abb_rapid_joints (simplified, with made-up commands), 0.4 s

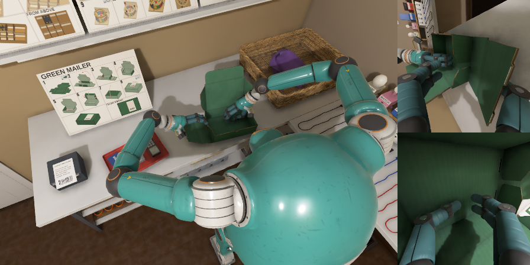R joints 81 53 -96 94 104 -33 -39, 467 -76 21, 6 52 -86, 8 85 52, 18, tips 0 -13 141, 12 21 146, -12 22 146. L joints 48 54 -49 87 120 -59 -78, 449 108 69, -8 -83 -56, 4 56 -83, 84, tips 0 52 145, 12 -49 147, -12 -49 147. Torso joints 479. Base. Camera -119 346 936, 52 -22 -83, -37 -93 2
T_ROB_R: MoveAbsJ [81.4,52.7,-95.6,94.3,104.3,-33.3,-38.8], v10, fine, tool0;
T_ROB_R: g_MoveTo 18.0;
T_ROB_R: Set_thumb [0.0,-13.4,141.5];
T_ROB_R: Set_index [11.5,21.3,146.1];
T_ROB_R: Set_middle [-11.5,22.0,146.4];
T_ROB_L: MoveAbsJ [47.6,53.6,-48.7,87.2,119.7,-59.3,-78.0], v10, fine, tool0;
T_ROB_L: g_MoveTo 83.7;
T_ROB_L: Set_thumb [0.0,51.5,145.4];
T_ROB_L: Set_index [11.5,-49.1,146.7];
T_ROB_L: Set_middle [-11.5,-49.5,146.6];
Set_torso [479.0];
Set_base [0.0,0.0,0.0];

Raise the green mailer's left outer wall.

T_ROB_R: MoveAbsJ [80.7,52.0,-95.9,93.3,104.1,-33.0,-39.4], v30, fine, tool0;
T_ROB_R: g_MoveTo 53.9;
T_ROB_R: Set_thumb [0.0,-49.0,148.8];
T_ROB_R: Set_index [11.5,21.9,146.1];
T_ROB_R: Set_middle [-11.5,21.5,146.3];
T_ROB_L: MoveAbsJ [47.9,51.8,-46.4,89.6,121.5,-58.0,-75.9], v100, fine, tool0;
T_ROB_L: g_MoveTo 82.1;
T_ROB_L: Set_thumb [0.0,50.2,145.4];
T_ROB_L: Set_index [11.5,-49.0,146.4];
T_ROB_L: Set_middle [-11.5,-50.0,146.5];
Set_torso [477.8];
Set_base [0.1,0.0,0.0];
